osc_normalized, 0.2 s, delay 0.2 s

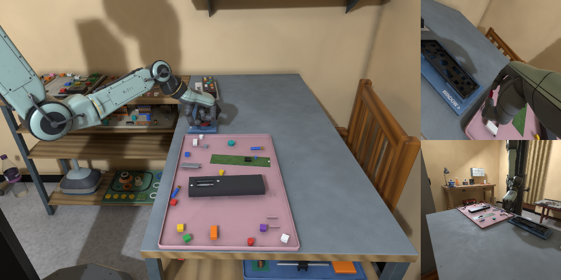R 603 263 854, 11 1 -99, 99 2 11, 13, tips 22 33 129, 23 78 131, 8 52 83, -14 49 74. Camera 433 -659 1359, 17 84 -52, 98 -22 -3

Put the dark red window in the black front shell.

[0.001, 0.114, -0.042, -0.001, -0.037, -0.189, 0.82, 0.000, 0.000, 0.000, 0.000, 0.000, 0.000, 0.000, 0.000, 0.000, 0.000, 0.000, 0.000]
